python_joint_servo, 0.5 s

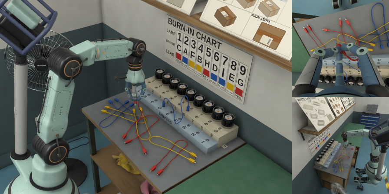R joints -5 1 91 -8 84 -42, 401 0 228, -11 -13 -98, 66 73 -18, 4, tips 0 -5 143, 11 4 145, -13 4 145. Torso joints 119. Base. Camera -354 -1086 1161, 49 65 -57, 80 -60 0
arm.servo_j([-0.087, 0.012, 1.588, -0.142, 1.459, -0.732])
arm.gripper.move(0.004)
arm.move_thumb(0.000, -0.005, 0.143)
arm.move_index(0.011, 0.004, 0.145)
arm.move_middle(-0.013, 0.004, 0.145)
torso.move(0.119)
base.move(0.000, 0.000, 0.000)

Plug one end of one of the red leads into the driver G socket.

arm.servo_j([-0.040, -0.104, 1.399, 0.034, 1.571, -0.572])
arm.gripper.move(0.006)
arm.move_thumb(0.000, 0.008, 0.135)
arm.move_index(-0.012, -0.006, 0.130)
arm.move_middle(0.010, -0.006, 0.131)
